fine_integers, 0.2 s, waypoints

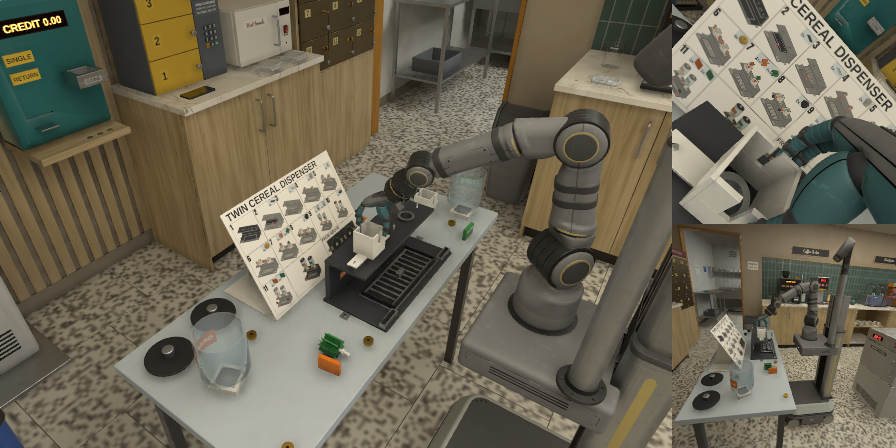R 472 75 205, -1 3 -100, 100 0 -1, 53, tips 12 6 104, 20 71 105, 5 71 105. Base. Camera -21 898 887, 49 -66 -57, -81 -59 -1
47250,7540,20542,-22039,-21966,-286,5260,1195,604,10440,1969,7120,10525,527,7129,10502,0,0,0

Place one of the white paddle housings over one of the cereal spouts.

47197,7520,19768,-22034,-21957,-269,3802,1275,2702,10179,1901,6146,10455,470,6152,10355,2,-16,0
